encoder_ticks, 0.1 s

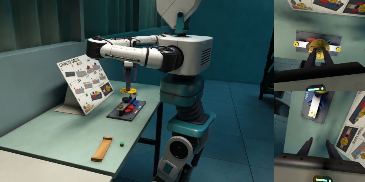R joints 95 31 -92 99 -86 90 134, 458 -110 127, 0 1 -100, 91 41 1, 60. L joints 98 31 -91 121 98 -90 120, 343 84 137, 0 1 -100, 49 -87 -1, 29. Torso joints 385. Base. Camera -357 1173 541, 48 -82 -31, -86 -51 3
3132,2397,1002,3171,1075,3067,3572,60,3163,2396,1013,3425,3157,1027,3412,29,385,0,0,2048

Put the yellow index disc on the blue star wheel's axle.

3129,2397,1000,3172,1072,3065,3573,60,3148,2346,1002,3399,3137,1046,3430,0,387,0,0,2048
